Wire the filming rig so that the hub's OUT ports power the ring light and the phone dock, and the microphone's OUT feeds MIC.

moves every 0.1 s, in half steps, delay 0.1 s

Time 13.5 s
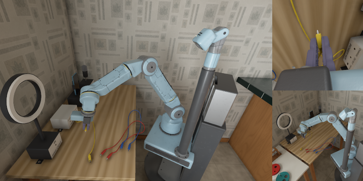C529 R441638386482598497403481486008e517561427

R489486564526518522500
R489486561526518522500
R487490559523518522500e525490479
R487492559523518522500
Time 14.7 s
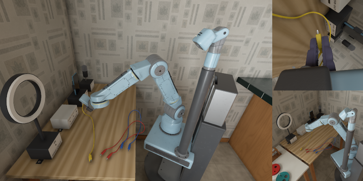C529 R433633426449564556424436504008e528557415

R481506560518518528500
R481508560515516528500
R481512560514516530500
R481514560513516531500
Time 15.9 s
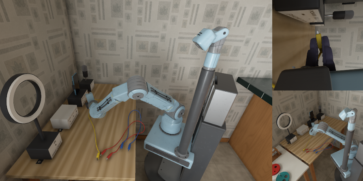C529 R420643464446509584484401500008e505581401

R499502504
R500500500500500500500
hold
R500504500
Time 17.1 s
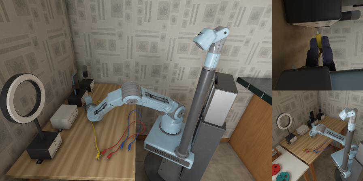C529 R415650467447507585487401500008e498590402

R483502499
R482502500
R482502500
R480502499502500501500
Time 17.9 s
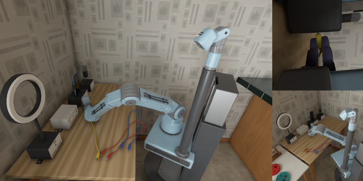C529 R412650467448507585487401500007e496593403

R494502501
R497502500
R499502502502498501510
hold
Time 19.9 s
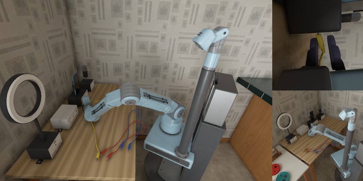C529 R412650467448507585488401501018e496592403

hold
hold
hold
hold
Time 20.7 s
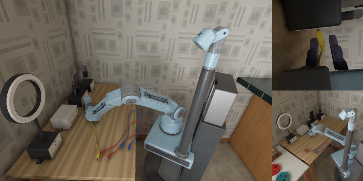C529 R414650467448508585492400505021e497591403

R519502503490500512500
R514502502492500509500
R508500499
hold
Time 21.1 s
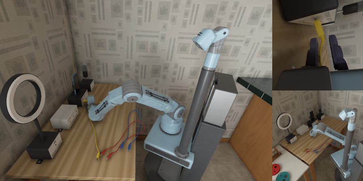C529 R418651468447510584500401512021e499588404

R500500500
R499500502499500502479
hold
R500500500500500500500
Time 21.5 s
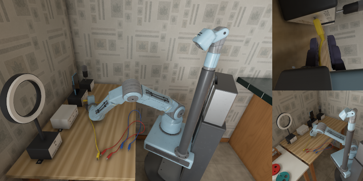C529 R418651468447510584500401512013e499587404

hold
hold
hold
hold
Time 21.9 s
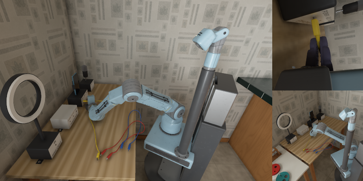C529 R418651468447510584500401512005e499587404

R493502499
R484502500
R479500501
R479500501
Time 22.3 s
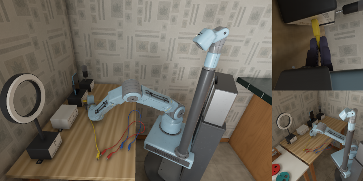C529 R417651468448510585501401512005e499588404

R476502498
R471502497
hold
hold
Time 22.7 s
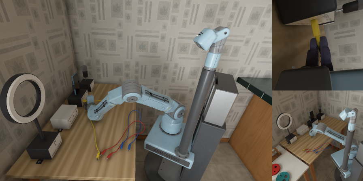C529 R417651469449510586501401512005e498589404

R473502495
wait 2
R483502496
R492502494
R499502494
R502502494
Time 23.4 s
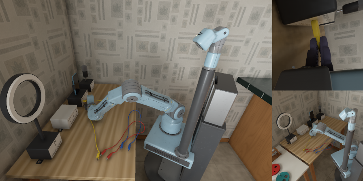C529 R417650468448510585501401512005e498588404

R503502497
hold
hold
R500502497
R498502499500500500511
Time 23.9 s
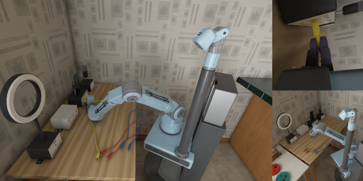C529 R417651468447510584500401512005e499588404

hold
hold
hold
hold
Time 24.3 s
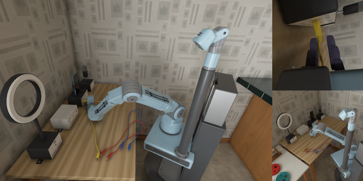C529 R417651468447510584500401512017e498588404

hold
R506502489
R515504473
R530500452
R541496435497500500505
R550484424491500498500
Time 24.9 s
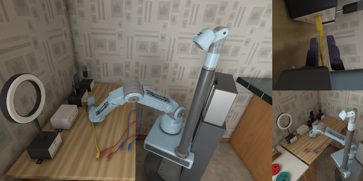C529 R420651463447510584500401512017e501587401

R553474424481498495500
R549466429472496490500
R546464435469494487500
R542466436469492484500
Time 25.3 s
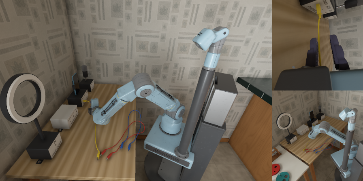C529 R431646446446523581495403525022e514574399

R537472440468488482500
R533476442470484480500
R533478444473484480500
R529484446477482478500
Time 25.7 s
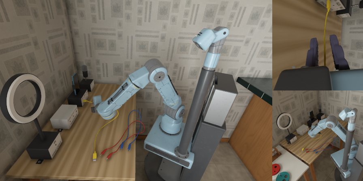C529 R439639433444548567480413545022e528560409

R528486448477480478500
R526488446478478479500
R525490448478478479500
R524494450479476478500
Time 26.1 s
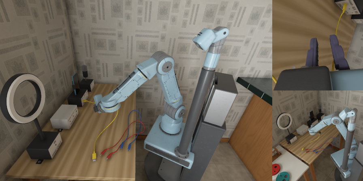C529 R446636421445567549460427555022e536553418

R522496451481476479500
R521498450480474481500
R521498450481474482500
R521500453481474482500
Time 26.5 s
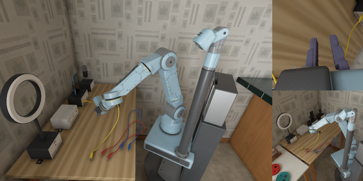C529 R451636410450582528439444556022e540550424

R520504451481474482500
R518504453480472483500
R517504452479472485500
R516506453480472486500
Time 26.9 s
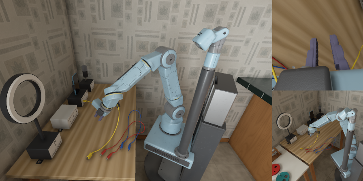C529 R455636399458590506422460548022e540549429

R516510453480472486500
R516512453477472486500
R514512452476474488500
R513514453475474490500
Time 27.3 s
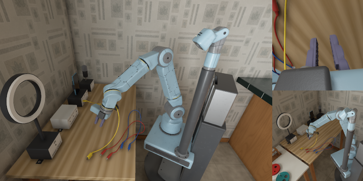C529 R458638388469593483410476535022e536549434

R513516453475474490500
R511518455473476488500
R511518455472476490500
R510518459471478491500
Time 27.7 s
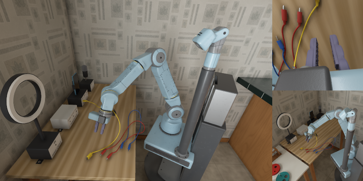C529 R461641378482590460403489521022e528553440

R509518461474480491500
R507514467478484492500
R505510475482488493500
R503506490490494497500
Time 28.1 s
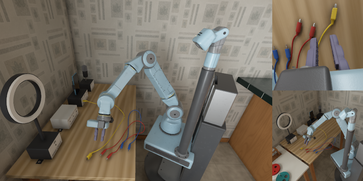C529 R463644369494581442400498507022e516559448

hold
R501500498
hold
hold
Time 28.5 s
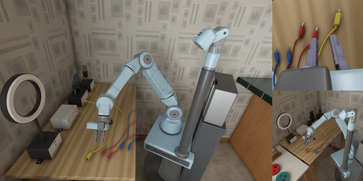C529 R464645368497578438400500505022e514562450

hold
R491506492500506500500
R482514485500516500500
R472520474500524500500
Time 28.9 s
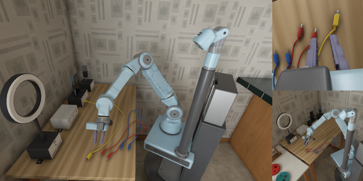C529 R462646367495578438400500508022e513562449

R467522470500528500500
R467522470500528500500
R469520474499526502500
R478524479499520502500
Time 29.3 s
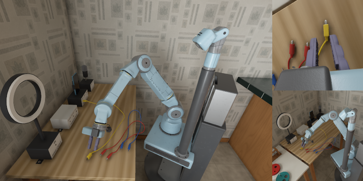C529 R456651361483579440404500528022e511563441

R484528484500512500500
R491530490
R495528493
R500518497
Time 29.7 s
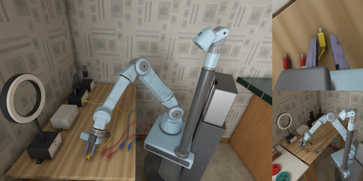C529 R453657358478578442406500535022e508566436

hold
hold
R499500502500500500478
hold
R500500500
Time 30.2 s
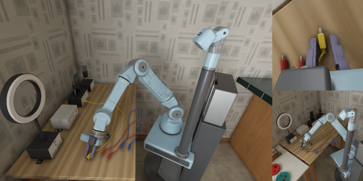C529 R453658357478578442406500535022e506568436

hold
hold
hold
hold
hold
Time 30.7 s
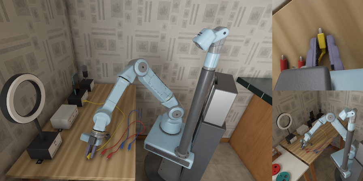C529 R453658357478578442406500535011e506568436

hold
hold
hold
hold
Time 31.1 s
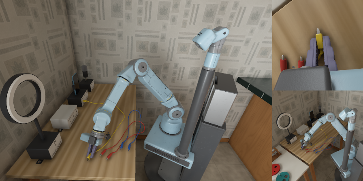C529 R453658357478578442406500535010e506568436

R499472504503500500500
R498446512507500501500
R497438532518500500500
R492444553531502497500
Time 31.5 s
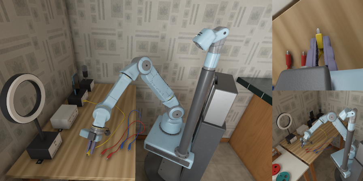C529 R452651359478581445406498535010e511564435

R489448564537502499500
R486454564540502502500
R486462561540504505500
R486466558539504509500
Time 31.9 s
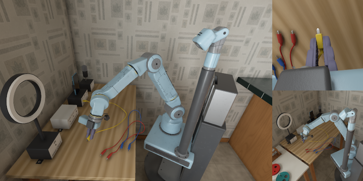C529 R450640373477592469407489535010e523557428

R482472556537506512500
R481478554535506514500
R482482550536508517500
R482484547534510518500
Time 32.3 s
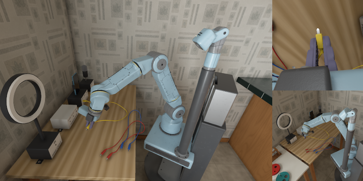C529 R446634385468595496410471533010e529554424

R482488547534510518500
R480490546533510520500
R481492544532510521500
R481494544532510521500
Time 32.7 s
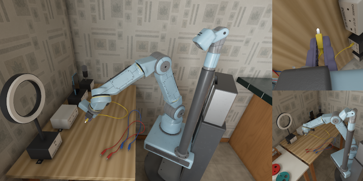C529 R442631395455587522418450530010e532554418

R480496543529512521500
R478498542528514523500
R479500545529514524500e501518454
R477502543526512525500e498520452
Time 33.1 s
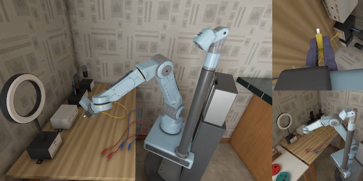C529 R437630405445571544431432524010e533556411

R477506543526512525500
R477508546525514526500
R474510546524514528500
R472514549524514528500
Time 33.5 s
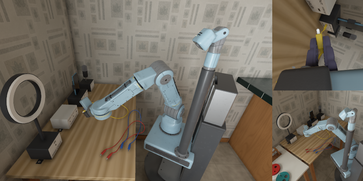C529 R432631415438549561448416515010e532561401

R469520553523514529500
R467526556518514531500
R463532557516512531500
R463538557513512531500
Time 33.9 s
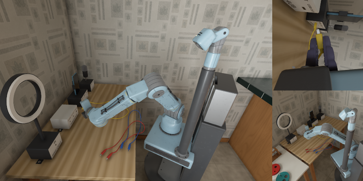C529 R425636426437524573469405505010e525572390

R468536548510510526500
R477528538506506521500
R488514521
R495506506500500503500
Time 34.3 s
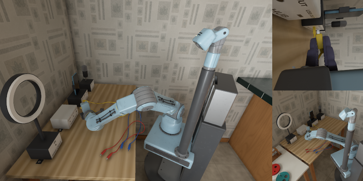C529 R419643436438508578487401500010e514587384

R500500500
hold
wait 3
R501500498
hold
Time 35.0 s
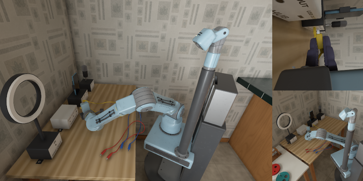C529 R419643436438508578487401500010e513588384

hold
hold
R497520497502502501500
R495540496
R491538495501500498500
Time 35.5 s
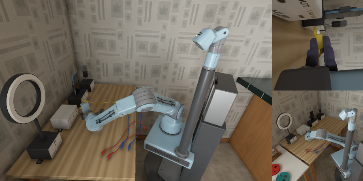C529 R419644436438508578488401500010e513589384

R488522498
R484510500
R482504500
R482500500
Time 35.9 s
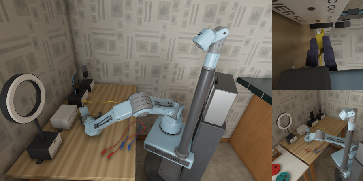C529 R416650435439508579487401499010e509594383

R482500500
R482500500500500503500
R482502500
R477504499500500503500
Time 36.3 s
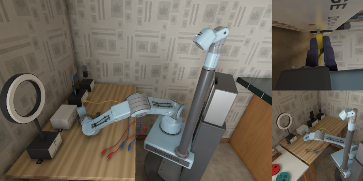C529 R413650436439507579488401499010e507596384

R472504500502498504500
R469504500502498504500
hold
hold
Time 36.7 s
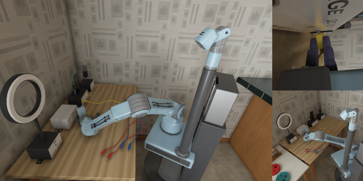C529 R412650435440507579489401500009e506597384

R469502500506496499500
R467502502507496498500
hold
hold
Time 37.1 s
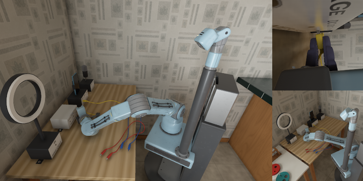C529 R412650435440507580488401499009e506597384

R469504500505496504500
hold
R467504502503496505500
hold
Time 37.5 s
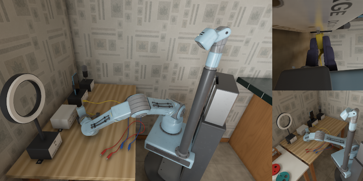C529 R412650435440507580487401499009e506597384

R490510497501500498500
hold
hold
hold
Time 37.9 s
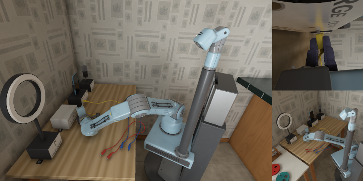C529 R412650435441507580487401499010e506597384

hold
R488514498499498494500
R486518498498498490500
R488520498499498486500
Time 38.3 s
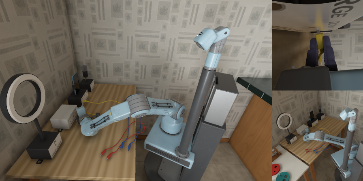C529 R412650435441507580487401499010e506597384

R487524497497496485500
R483524499497496487500
R477524499
R473524498
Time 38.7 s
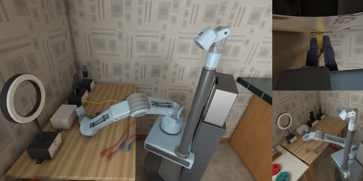C529 R412650435442509581483401499010e506596385

R470524499
R469524500
R474522500
R474522500
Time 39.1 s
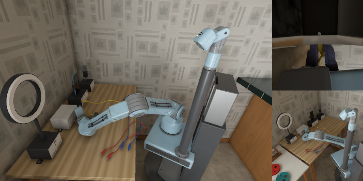C529 R410650435442509581484401499010e504598385

hold
hold
R480518499499496492500
R486514498499496494500
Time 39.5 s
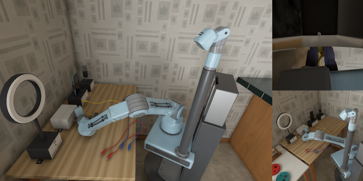C529 R410650435442509581484401499010e504598385

R488512498499496494500
R491512498499498494510
hold
hold
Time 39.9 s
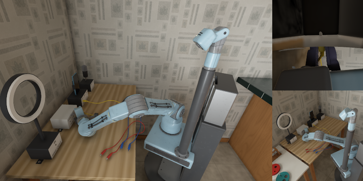C529 R410651435443509582484401499013e504598385

hold
hold
hold
R490502497501496498500
R494504498496494502500
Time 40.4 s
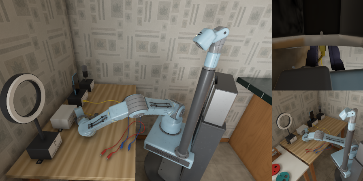C529 R410652435443509582483401500017e504598385

R501506498491494508500
R513504500486494514500
R522504502483496517500
R526500503486496517500
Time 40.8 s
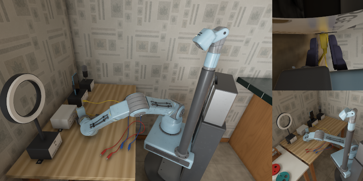C529 R412652435439511579491401508020e506596385

R523498504489498514500
R516502503
R506504502496500505480
hold
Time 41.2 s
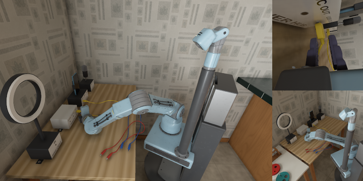C529 R416651436438513577498401514020e509592385

hold
hold
hold
hold
